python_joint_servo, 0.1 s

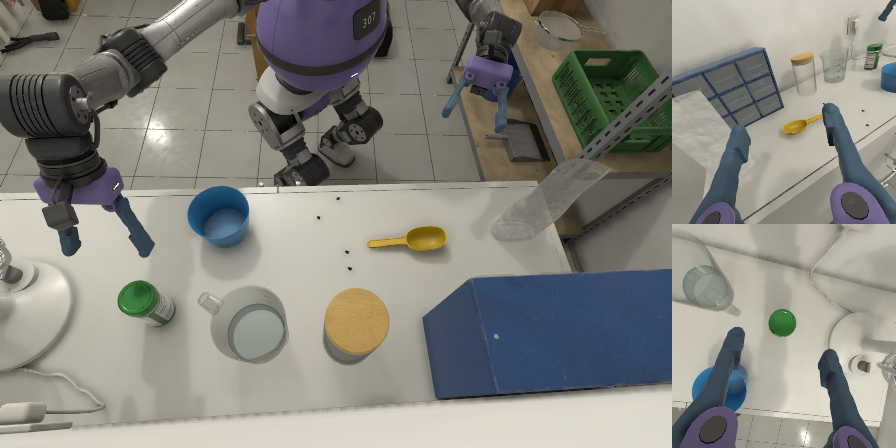R joints -13 80 55 69 -124 99 11, 322 -826 230, 28 -32 -91, -75 -66 0, 92. L joints 62 0 -57 77 -115 34 -12, 584 -203 214, 37 -91 -21, -93 -38 0, 90. Torso joints 159. Camera 696 -781 742, -26 37 -89, 75 66 5
right.servo_j([-0.226, 1.389, 0.957, 1.213, -2.160, 1.727, 0.190])
right.gripper.move(0.092)
left.servo_j([1.085, -0.002, -0.989, 1.339, -2.013, 0.595, -0.201])
left.gripper.move(0.090)
torso.move(0.159)

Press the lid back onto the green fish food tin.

finish()
